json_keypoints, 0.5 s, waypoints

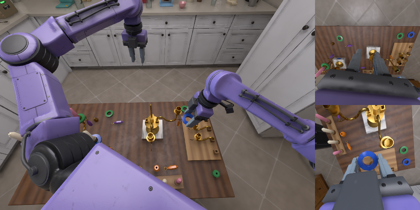R 404 38 290, -13 23 -96, 90 43 -2, 55. L 521 362 405, -1 0 -100, 34 -94 0, 35. Base. Head 29 54. Camera 114 35 745, 51 28 -81, 48 -88 0
{"right": {"points": [420.1, 9.5, 405.7, 370.5, 21.6, 290.8, 438.0, 53.5, 289.3]}, "left": {"points": [522.1, 362.4, 525.0, 530.7, 335.8, 405.1, 511.9, 387.9, 405.0]}, "base": [0.0, 0.0, 0.000], "head": [0.498, 0.948]}

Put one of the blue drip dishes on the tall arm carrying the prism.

{"right": {"points": [451.9, 62.6, 449.1, 417.1, 96.7, 334.7, 481.8, 96.5, 333.3]}, "left": {"points": [521.9, 362.3, 525.2, 530.6, 335.7, 405.3, 511.8, 387.8, 405.2]}, "head": [0.497, 0.948]}
